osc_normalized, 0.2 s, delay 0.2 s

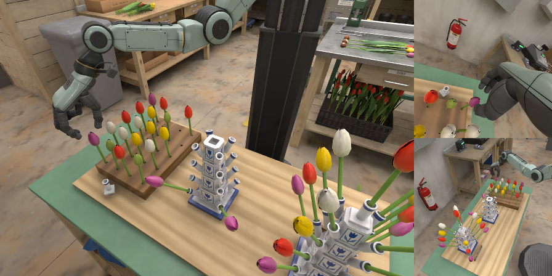R 695 -444 1014, -4 2 -100, 87 -50 -4, 42, tips 19 26 148, 31 87 150, 8 87 150, -13 49 80. Camera 1029 113 1431, -68 -32 -66, -41 91 -2

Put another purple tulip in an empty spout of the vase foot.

[-0.005, -0.006, -0.093, 0.007, -0.001, 0.001, 0.42, 0.000, 0.023, 0.000, 0.000, -0.016, 0.000, 0.000, -0.016, 0.000, 0.000, 0.000, 0.000]
